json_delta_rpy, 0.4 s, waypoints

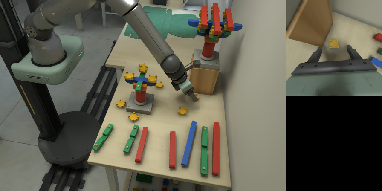R 727 -29 804, 46 26 -85, 49 -87 0, 84. Base. Camera 663 -810 1524, -14 70 -70, 98 20 1

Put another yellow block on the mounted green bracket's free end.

{"arm": {"position": {"x": -0.2, "y": -0.1, "z": 0.0}, "rotation": {"roll": 0.0, "pitch": 0.0, "yaw": 0.1}, "grip": 0.40}}
